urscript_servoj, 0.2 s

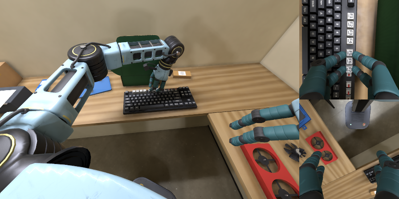R joints 118 51 -72 127 130 -108 -4, 284 -152 1255, 0 0 -100, 0 100 0, 112, tips 19 -66 131, 19 66 131, -19 66 131, -19 -66 131. L joints 92 26 -95 72 -91 105 77, 528 191 1050, -16 26 -95, 85 52 0, 11, tips 19 14 131, 19 -13 131, -19 -13 131, -19 14 131. Torso joints 778. Base. Camera 124 32 1474, 58 27 -77, 42 -91 0
servoj([2.0577, 0.8919, -1.2636, 2.2215, 2.2612, -1.8878, -0.0770]) # right
rq_move(0) # right
set_thumb([0.019, -0.066, 0.131]) # right
set_index([0.019, 0.066, 0.131]) # right
set_middle([-0.019, 0.066, 0.131]) # right
set_ring([-0.019, -0.066, 0.131]) # right
servoj([1.6098, 0.4549, -1.6521, 1.2551, -1.5898, 1.8249, 1.3410]) # left
rq_move(231) # left
set_thumb([0.019, 0.014, 0.131]) # left
set_index([0.019, -0.013, 0.131]) # left
set_middle([-0.019, -0.013, 0.131]) # left
set_ring([-0.019, 0.014, 0.131]) # left
set_torso([0.778])
set_base([0.000, 0.000, 0.0000])

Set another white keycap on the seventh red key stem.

servoj([1.6057, 0.4563, -1.6580, 1.2596, -1.5939, 1.8151, 1.3449]) # left
rq_move(218) # left
set_thumb([0.019, 0.017, 0.131]) # left
set_index([0.019, -0.016, 0.131]) # left
set_middle([-0.019, -0.014, 0.130]) # left
set_ring([-0.019, 0.012, 0.130]) # left
